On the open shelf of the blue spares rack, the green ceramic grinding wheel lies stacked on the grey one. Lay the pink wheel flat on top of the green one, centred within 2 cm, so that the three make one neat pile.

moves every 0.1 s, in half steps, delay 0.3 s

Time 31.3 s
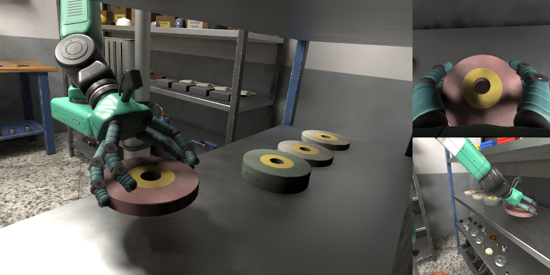C519 R491548343564556447436500423102t518441647i518559647m482580640r482422640e428465431

R586494569500490500500
R584496565502490500500
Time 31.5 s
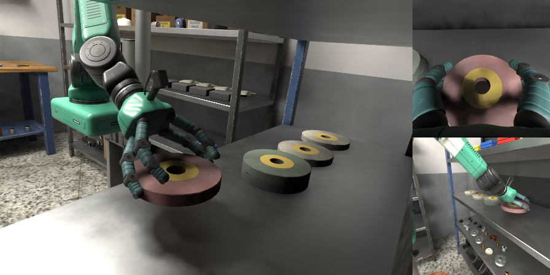C519 R499548349566556449439500421102t518441647i518559647m482580640r482422640e432465434

R586496567502490500500
R586494567500490502500
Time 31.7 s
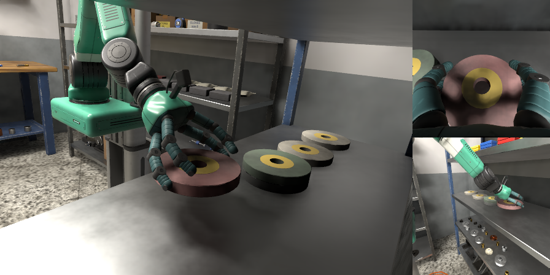C519 R508548356568555451442500419102t518441647i518559647m482580640r482422640e436464437

R586496569500490502500
R584498567500490500500
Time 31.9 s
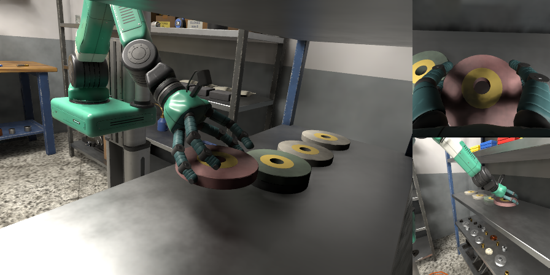C519 R517548363569555454444501417102t518441647i518559647m482580640r482422640e440464439

R586500567500490500500
R577504562500492500500
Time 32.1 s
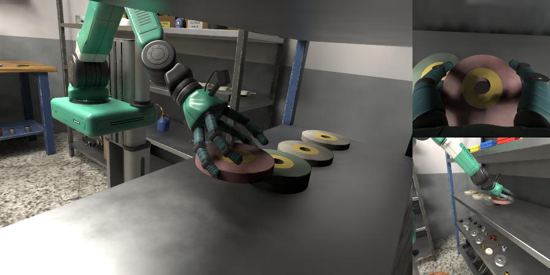C519 R526547370570556456447500415102t518441647i518559647m482580640r482422640e445465442

R561508548
R541514535
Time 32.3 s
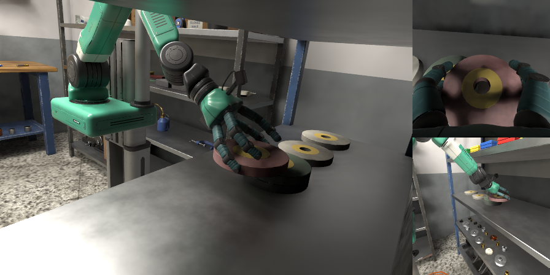C519 R535548376572556459450501413102t518441647i518559647m482580640r482422640e449466445

R527514522
R514514516
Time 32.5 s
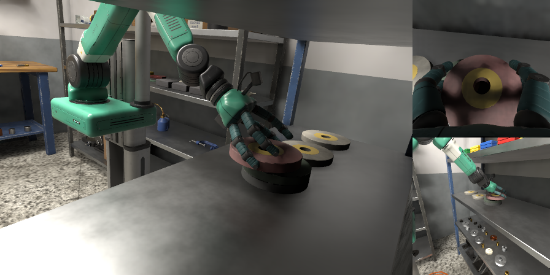C519 R543548382573556460452500412102t518441647i518559647m482580640r482422640e453468447

R505510509
R501506506
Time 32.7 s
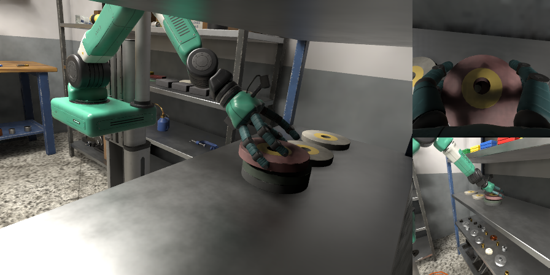C519 R547550385573556460452500412102t518441647i518559647m482580640r482422640e455469448

R501502504
hold
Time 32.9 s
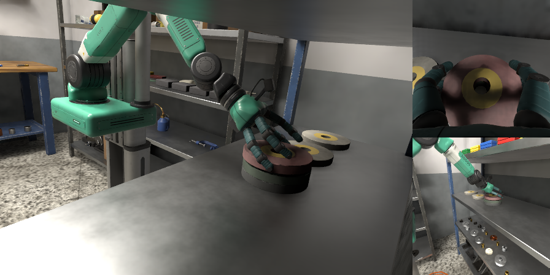C519 R548552386573556460452500412102t518441647i518559647m482580640r482422640e456470448

hold
R498500500t500494500i500511500m500446510r500552510
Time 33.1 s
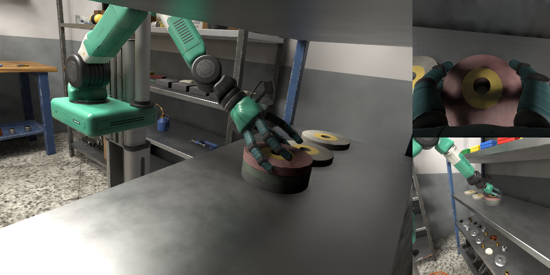C519 R549552386573555460452501412102t518441647i518559647m482580640r482422640e457470448

Rt500478496i500522496m500460513r500538513
Rt500469488i500531488m500474510r500523509
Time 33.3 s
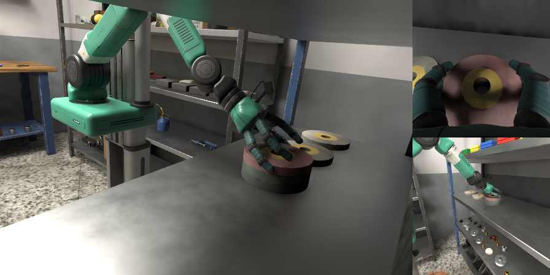C519 R549553386573555461452501412102t518441647i518559647m482580640r482422640e457470448

Rm500476508r500522507
Rm500479507r500520507
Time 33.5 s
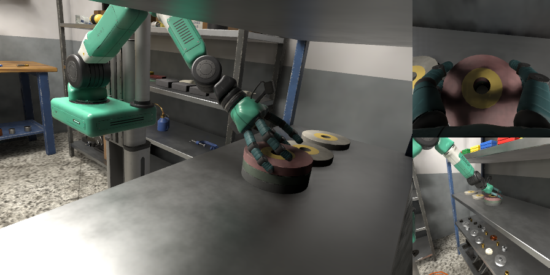C519 R548552387573556461452501412111t518438647i518564647m482580640r482421641e457470448

Rt500495497m500481506r500518506
Rm500483505r500516505
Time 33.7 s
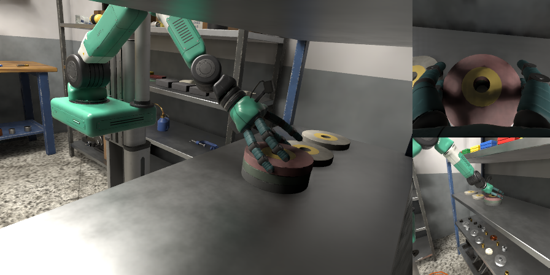C519 R548552387573556461452501412126t518416640i518583641m482581642r482419642e456470448

Rm500486504r500514504
Rm500488504r500511504
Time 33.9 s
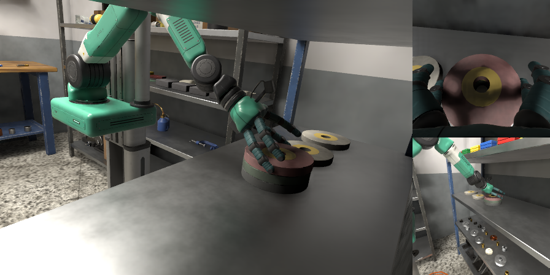C519 R548552387573556461452501412126t518409635i518591636m482581642r482419642e456470448

Rt500501500m500490503r500509503
Rm500492503r500507503
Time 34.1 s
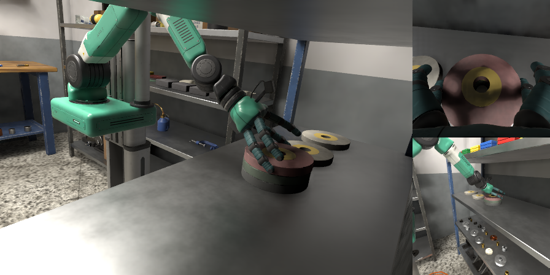C519 R548552387573556461452501412126t518408635i518592635m482581641r482419641e457470448

Rm500494502r500505502
R498500500t500497497i500504498m500501500r500499500
R487494508t500490492i500511493m500512495r500488495
R472486516m500516493r500484493
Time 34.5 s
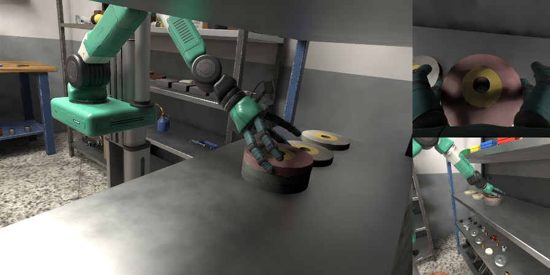C519 R548552387573556461452501412126t518409635i518592635m482581640r482418640e457470448

R453478525m500517490r500484490
R436476533m500511492r500490492
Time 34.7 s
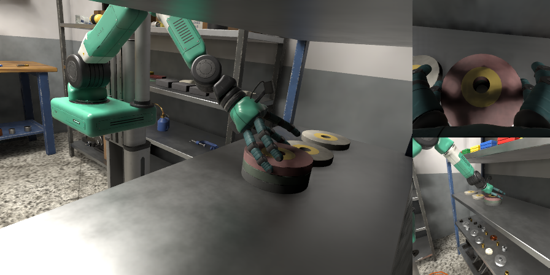C519 R547553387573556461452501412126t518405632i518596633m482584640r482415639e456469449

R419476544
R410478549
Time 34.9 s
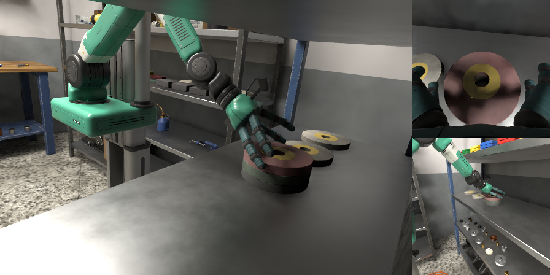C519 R543550389573556461452500412126t518399627i518602629m482597634r482402633e453466450

R406480552
R408484551
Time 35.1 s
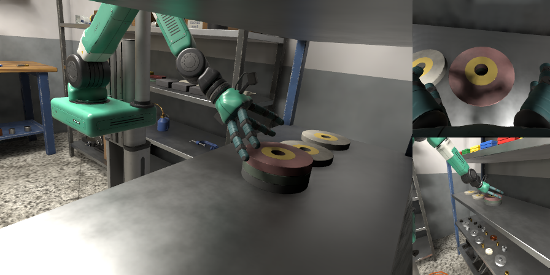C519 R535548394573556460452500412126t518399627i518602629m482601630r482402633e448460453

R419488544
R432490536
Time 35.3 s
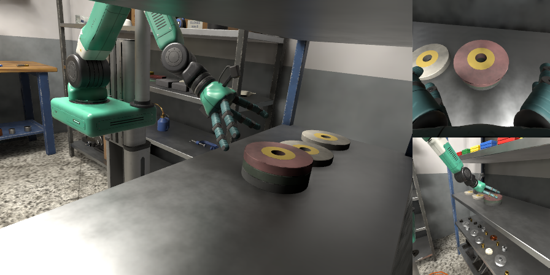C519 R526546399573556460452500412126t518399627i518602629m482602629r482402633e442454457

R461496522
hold
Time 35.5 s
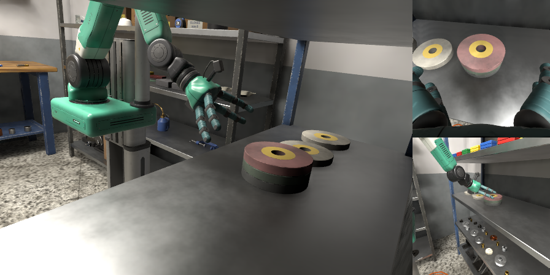C519 R517544403573555460452500412126t518399627i518602629m482602629r482402633e437450460

R500500500
hold
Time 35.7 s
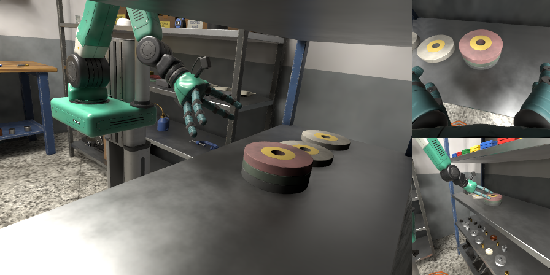C519 R512544406573556460452500412126t518399627i518602629m482602629r482402633e434448462

hold
hold
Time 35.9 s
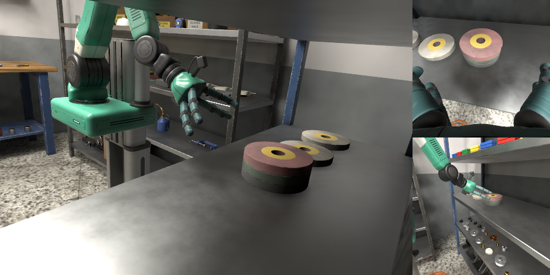C519 R512544406573556461452500412126t518399627i518602629m482602629r482402633e434448462

hold
hold
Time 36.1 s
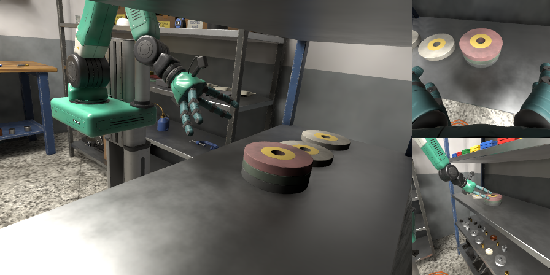C519 R512544406573556461452500412126t518399627i518602629m482602629r482402633e434448462

hold
hold
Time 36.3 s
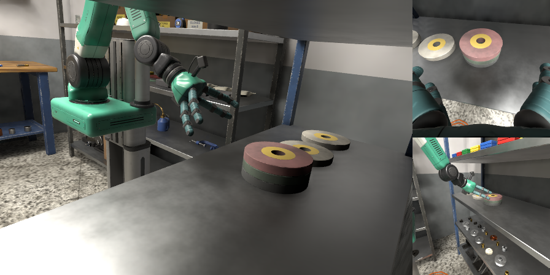C519 R512544406573556461452500412126t518399627i518602629m482602629r482402633e434448462

hold
hold
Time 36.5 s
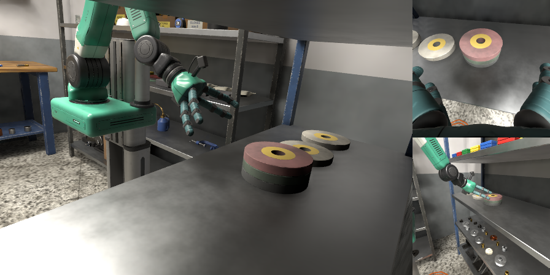C519 R512544406573556461452500412126t518399627i518602629m482602629r482402633e434448462

hold
hold
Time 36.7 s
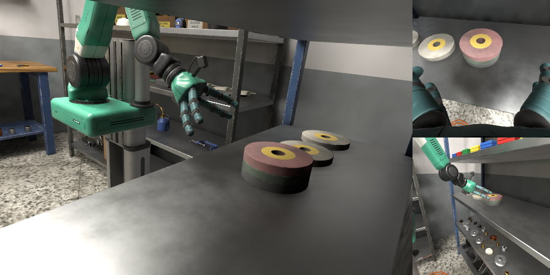C519 R512544406573556461452500412126t518399627i518602629m482602629r482402633e434448462

done
